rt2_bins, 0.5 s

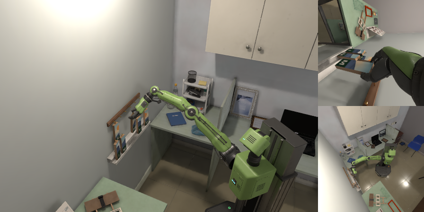R 539 -654 1037, 56 -49 -67, 59 80 -8, 44, tips 31 27 125, 20 82 125, 4 89 125, -10 38 59. Base. Camera 905 682 2050, -32 -76 -57, -92 38 1

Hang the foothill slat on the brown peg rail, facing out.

0 145 108 125 110 117 112 180 128 128 128 128 128 128 128 128 128 128 128 128 128 128 128
